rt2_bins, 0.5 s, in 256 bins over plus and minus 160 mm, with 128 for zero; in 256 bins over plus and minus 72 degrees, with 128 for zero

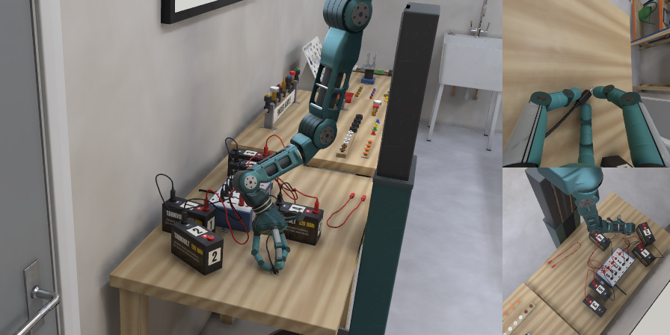R 151 291 20, -36 57 -74, 53 78 34, 23, tips 0 -18 151, 18 11 152, -18 10 151. Base. Camera -135 1632 888, 25 -89 -39, -95 -29 6

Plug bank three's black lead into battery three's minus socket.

0 128 128 128 128 128 128 230 128 132 128 123 124 128 131 126 128 128 128 128
